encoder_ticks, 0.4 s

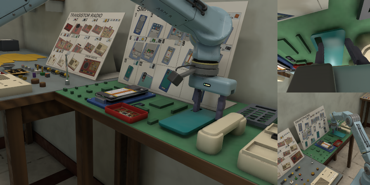R joints 33 51 7 65 -26 76 -48, 623 -321 25, 0 2 -100, -1 -100 -2, 50. Torso joints 389. Camera 104 -597 222, 70 66 -28, 69 -72 4
2425,2634,2124,2782,1749,2917,1501,50,389

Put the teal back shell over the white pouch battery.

2412,2606,2122,2792,1746,2937,1506,41,389
